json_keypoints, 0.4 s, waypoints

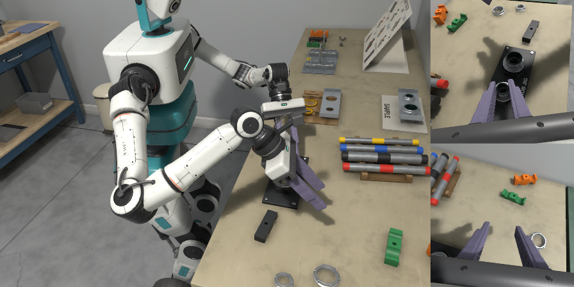R 539 -400 982, 63 -1 -78, -2 -100 0, 55. L 476 -163 915, 17 -64 -75, -96 -26 0, 26. Base. Camera 455 -1020 1584, -19 79 -58, 98 17 -10
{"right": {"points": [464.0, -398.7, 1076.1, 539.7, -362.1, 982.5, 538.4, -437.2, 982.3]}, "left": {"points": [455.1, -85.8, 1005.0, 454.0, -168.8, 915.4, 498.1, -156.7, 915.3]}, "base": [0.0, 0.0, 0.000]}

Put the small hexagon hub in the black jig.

{"right": {"points": [463.8, -398.5, 1076.3, 539.5, -361.9, 982.8, 538.2, -437.0, 982.5]}, "left": {"points": [455.0, -86.0, 993.9, 466.1, -165.7, 904.3, 485.9, -160.3, 904.3]}}
